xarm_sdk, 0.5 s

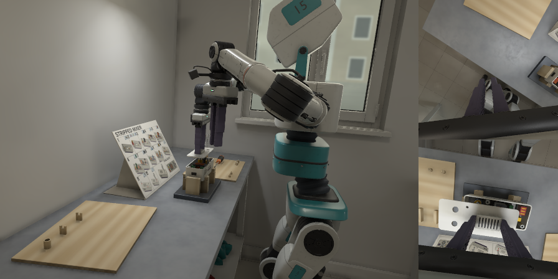R 457 -70 182, 0 -1 -100, 3 100 -1, 59. L 318 320 308, 1 0 -100, 65 -76 0, 15. Base. Camera 167 1175 486, 19 -96 -20, -98 -21 6
right.set_servo_cartesian([457.5, -69.9, 182.4, -179.5, -0.2, 178.1])
right.set_gripper_position(392)
left.set_servo_cartesian([317.6, 319.8, 307.7, 179.9, -0.4, 40.6])
left.set_gripper_position(99)
base.move(0.0, 0.0, 0.0)

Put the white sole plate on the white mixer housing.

right.set_servo_cartesian([445.8, -22.6, 182.6, -179.9, -0.1, 178.2])
right.set_gripper_position(326)
left.set_servo_cartesian([317.6, 319.7, 307.7, 179.8, -0.4, 40.6])
